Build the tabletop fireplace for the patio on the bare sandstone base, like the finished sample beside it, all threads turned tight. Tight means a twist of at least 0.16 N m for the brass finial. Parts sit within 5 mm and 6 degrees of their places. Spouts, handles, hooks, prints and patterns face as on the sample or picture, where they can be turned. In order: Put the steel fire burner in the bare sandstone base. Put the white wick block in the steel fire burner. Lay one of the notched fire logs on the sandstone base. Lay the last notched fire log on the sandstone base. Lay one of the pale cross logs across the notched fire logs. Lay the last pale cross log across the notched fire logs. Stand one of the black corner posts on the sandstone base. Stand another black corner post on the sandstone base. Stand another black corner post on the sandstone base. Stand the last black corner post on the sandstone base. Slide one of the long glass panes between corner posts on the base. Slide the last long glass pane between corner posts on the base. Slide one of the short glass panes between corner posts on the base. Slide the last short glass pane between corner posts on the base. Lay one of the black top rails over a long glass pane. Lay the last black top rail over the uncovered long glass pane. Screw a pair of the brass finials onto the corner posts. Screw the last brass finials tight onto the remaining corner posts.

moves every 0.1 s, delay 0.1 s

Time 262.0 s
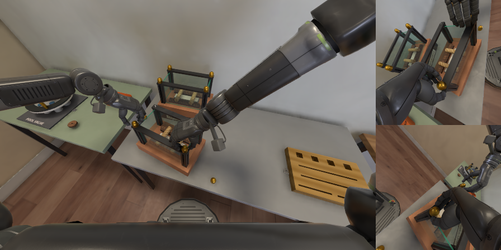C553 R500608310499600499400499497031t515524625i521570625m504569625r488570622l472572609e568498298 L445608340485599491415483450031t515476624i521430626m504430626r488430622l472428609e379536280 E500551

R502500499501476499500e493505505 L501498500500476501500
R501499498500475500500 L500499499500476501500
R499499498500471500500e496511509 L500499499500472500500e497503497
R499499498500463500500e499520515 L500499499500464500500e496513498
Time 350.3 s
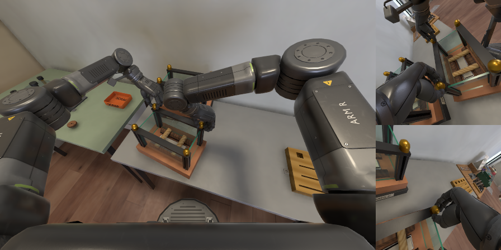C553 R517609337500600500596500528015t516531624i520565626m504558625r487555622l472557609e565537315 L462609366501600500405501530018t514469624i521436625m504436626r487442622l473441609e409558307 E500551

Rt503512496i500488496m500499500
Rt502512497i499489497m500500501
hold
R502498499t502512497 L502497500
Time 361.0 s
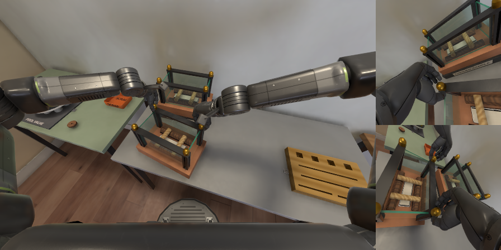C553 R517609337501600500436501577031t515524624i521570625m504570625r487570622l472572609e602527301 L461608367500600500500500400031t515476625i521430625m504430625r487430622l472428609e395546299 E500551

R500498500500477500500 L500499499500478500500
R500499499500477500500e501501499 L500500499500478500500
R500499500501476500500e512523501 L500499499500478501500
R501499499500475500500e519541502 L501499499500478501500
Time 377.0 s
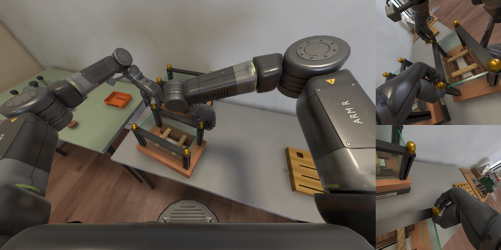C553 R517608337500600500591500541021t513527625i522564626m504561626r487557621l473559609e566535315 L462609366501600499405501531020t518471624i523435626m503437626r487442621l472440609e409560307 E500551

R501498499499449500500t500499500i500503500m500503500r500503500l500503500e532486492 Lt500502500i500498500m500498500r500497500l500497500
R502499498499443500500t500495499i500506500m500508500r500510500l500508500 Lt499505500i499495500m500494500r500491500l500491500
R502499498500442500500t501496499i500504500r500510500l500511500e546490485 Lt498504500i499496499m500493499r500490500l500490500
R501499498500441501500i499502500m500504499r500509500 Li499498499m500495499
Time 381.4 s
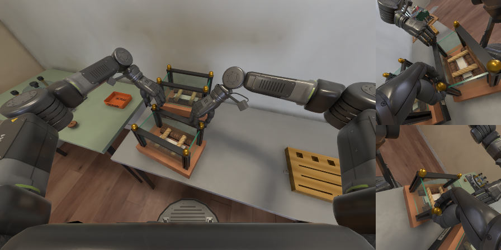C553 R517609337500600501403500477018t514531624i522562626m504565625r487558621l473560609e604553303 L461609366501600499405501531031t515476624i521430625m504430626r487430621l472428609e409560308 E500551

R500498499500508500500t504519494i499488496
R500498499500508500500t504521493m501494498
R500498499500510500500
R500498499500515500500t504520493
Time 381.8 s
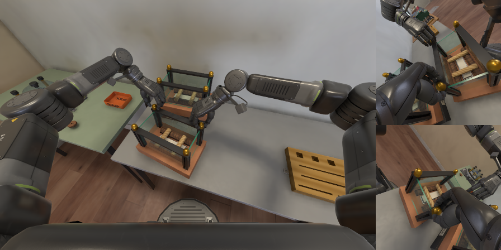C553 R517609337500600500401500489017t514531624i522562626m504565625r487558621l473560609e606552302 L461609366501600499405501531031t515476624i521430625m504430626r487430621l472428609e409560308 E500551

R500498499500519499500i498487496
R499498499500514500500
hold
hold
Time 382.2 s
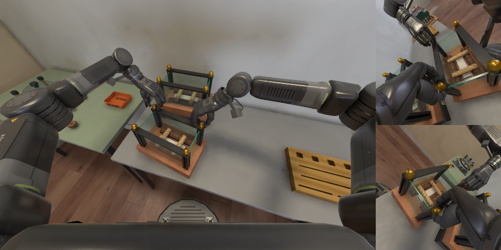C553 R517609337500600500400500507017t514531624i522562626m504565625r487558621l473560609e608550300 L461609366501600500405501531031t515476624i521430625m504430626r487430621l472428609e409560308 E500551

hold
R500498500501507499500e500491500
R500498500501513499500
R500498499500516500500
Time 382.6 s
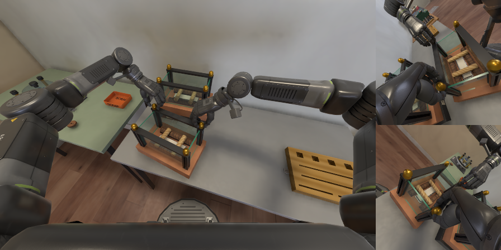C553 R517608337500600501401500513017t514531624i522562626m504564625r487558621l473560609e608548300 L461608366501600499405501531031t515476624i521430625m504430626r487430621l472428609e409559307 E500551

R500498499500516500500
R500498499500511500500t506521493
hold
hold
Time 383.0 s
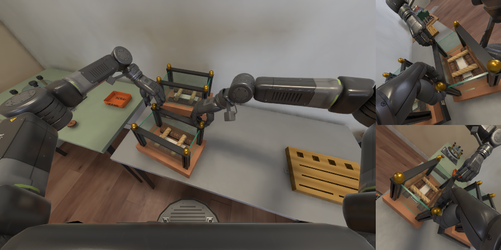C553 R517608337500600500405500531017t514531624i521562626m504565625r487558621l473560609e610545299 L461608366501600499405501531031t515476624i521430625m504430626r487430621l472428609e409559308 E500551

hold
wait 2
R500498500500500499500
hold
hold
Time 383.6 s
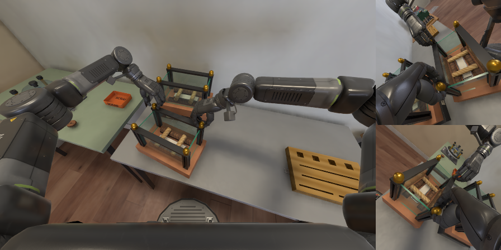C553 R517608337500600500405500530017t515531624i522562626m504564625r487558621l473560609e610544299 L461608366501600499405501531031t515476624i521430625m504430626r487430621l472428609e409559308 E500551

R501498499
hold
hold
R500498499500512499500
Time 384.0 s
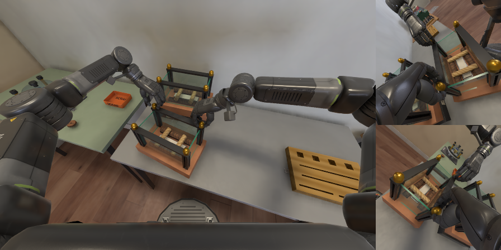C553 R517608337500600500405500530017t515531624i522562626m504564625r487558621l473560609e610544299 L461608366501600499405501531031t515476624i521430625m504430626r487430621l472428609e409559308 E500551

R500498499500521499500
R500498499501517500500
hold
R501498499500502500500
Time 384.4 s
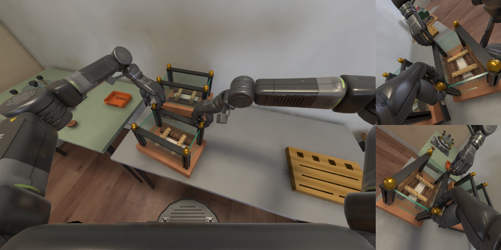C553 R517608337501600501413500549017t515531624i522562626m504564625r487558621l473560609e610542299 L461608366501600499405501531031t515476624i521430625m504430626r487430621l472428609e409559308 E500551

Rm500493497
R500498499
R500498499500504500500
R500498499500510500500
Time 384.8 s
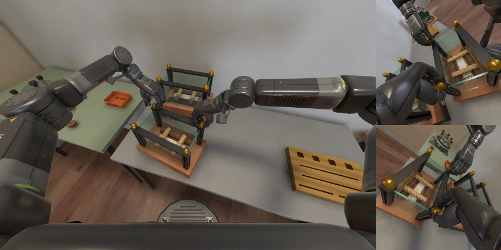C553 R517608337500600500414500551017t515531624i522562626m504564625r487558621l473560609e610542298 L461608366501600499405501531031t515476624i521430625m504430626r487430621l472428609e409559308 E500551

R500498499500515499500e498496502
R500498499500517499500
R500498499500514500500
R500498499500508500500
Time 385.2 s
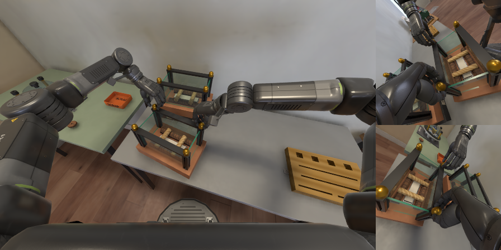C553 R517609337501600500425501566017t515531624i521562626m504564625r487558621l473560609e609543299 L461609366501600500405501531031t515476624i521430625m504430626r487430621l472428609e409560308 E500551

hold
hold
R501498499500507500500
R500497499500514500500e496498503
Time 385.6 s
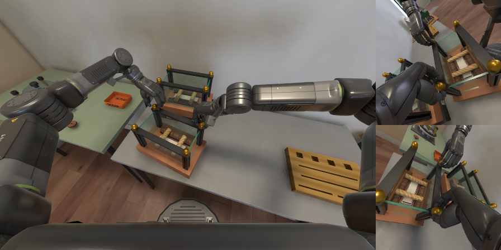C553 R517609337501600500428501570017t515531624i521562626m504564625r487558621l473560609e609543299 L461609366501600499405501531031t515476624i521430625m504430626r487430621l472428609e409560308 E500551

R500498499500522499500
R500498499500528499500
R500498500500531500500
R501498500500531500500
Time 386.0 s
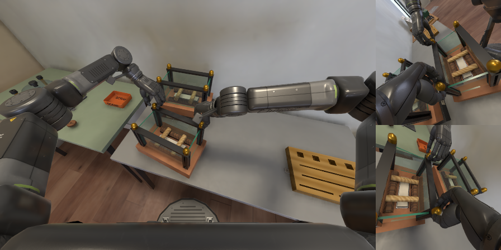C553 R517608337501600500460501592017t514531624i522562626m504564625r487558621l473560609e604543303 L461607366501600500405501531031t515476624i521430625m504430626r487430621l472428609e409559308 E500551

R501498499500531500500e478500514
R501498499500531499500
R501498500500531499500
R501498499500531500500e473501513
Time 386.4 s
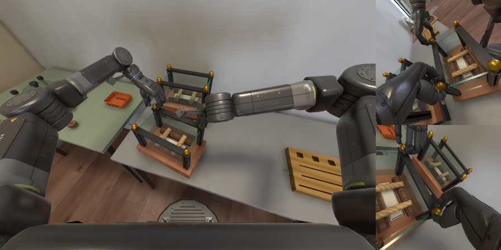C553 R517609337500600500497501600017t515531624i522562626m504564625r487558621l473560609e597544307 L461608366501600499405501531031t515476624i521430625m504430626r487430621l472428609e409560307 E500551

R502498499500531500500
R502498499500530499500
R502498499500523499500
R503498498500516500500
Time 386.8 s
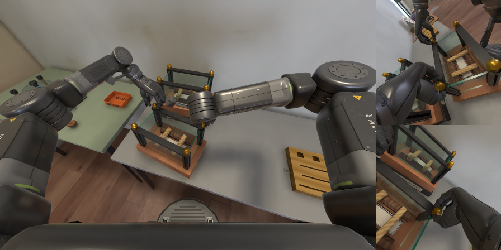C553 R517608337500600500538500593017t513532624i522562626m504565625r487558621l473560609e587545312 L462608366501600499405501531031t515476624i521430625m504430626r487430621l472428609e409560307 E500551

R503498498500512500500t509520493e491498503
R502499499500498500500
R502499499
hold
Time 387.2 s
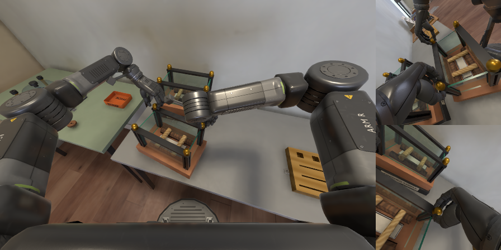C553 R517609337500600500544500590017t514532624i522562626m504565625r487558621l473560609e583546313 L462608366501600499405501531031t515476624i521430625m504430626r487430621l472428609e409560307 E500551

hold
hold
Rt506516495i498490497m500494498 L501498500500485501500r501499500l500499500
R502498499t503506498i499496499m500497499 L502498500500470502500
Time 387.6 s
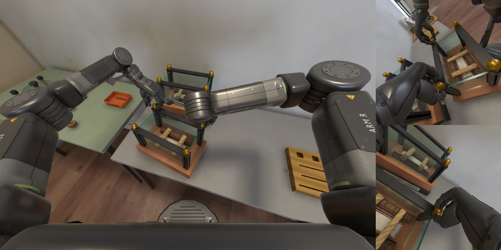C553 R517609337500600500543500590017t514531624i522562626m504565625r487558621l473560609e584546313 L462608366500600499403500524031t515476624i521430625m504430626r487430621l472428609e407560306 E500551

R502498498500498500500t500499500i500501500m500501500 L501498500501464501500
R503498498500494500500t500499500i500501500r500502500l500502500 L501498500501463500500
R503497498500485500500t500499500i500502500m500502500r500503500l500503500 L501498499500463500500e475492482
R503497498500477500500t500498500i500502500m500503500r500504500l500504500 L502499499500463500500
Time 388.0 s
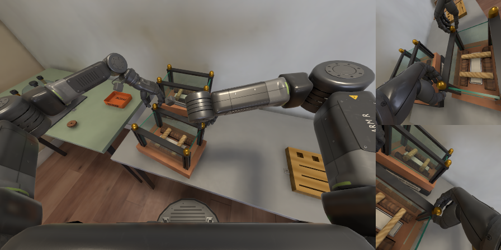C553 R517608337500600500534500594022t514529624i522564626m503566625r487560621l473562609e587545312 L462608367499600500404499472031t515476624i521430625m504430626r488429622l472427609e396558299 E500551

R503498499500469500500t500495500i500505500m500505500r500506500l500506500 L502498499500463500500
R502499499500464500500t500494500i499507499r500509500l500509500 L501498498500463500500
R501499498500465500500i499505499m501502500r500508500l500508500 L500499498500462499500
R501499498500470500500t501498500m501500500 L500499499500465499500
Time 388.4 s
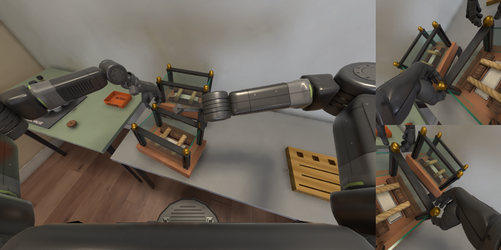C553 R517608338501600500494500600032t514524624i521570626m503571625r487567621l473569609e595544308 L461608367499600499426499432031t515476624i521430625m504430626r488429622l472427609e391555296 E500551

R500499499500482501500t501500500 L501498500500477499500
R500499499500493501500i500499500m500499500
L500499499500498500500
R500499499 Le501496501
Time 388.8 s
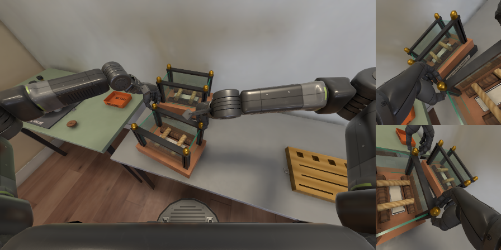C553 R517608337500600500472500596033t515523624i521571625m504570625r487570621l473573609e602545305 L461607367500600499447500415031t515476624i521430625m504430626r488429622l472427609e390553295 E500551

hold
hold
hold
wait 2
R500500499 L501499499
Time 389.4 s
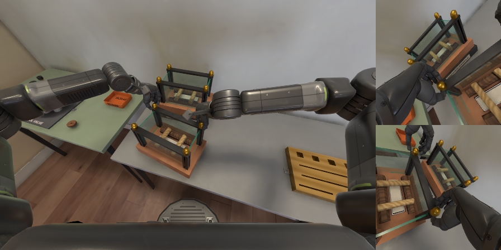C553 R517608337500600500473500596032t515523624i521570625m504570625r487570621l473573609e602545305 L461608367500600499447499415031t515476624i521430625m504430626r488429622l472427609e390552295 E500551

hold
R501500499
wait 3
Rt500505500i500496500m500495500r500496500l500495500 L501499499t500495500i500504500m500505500r500505500l500505500
L501500499
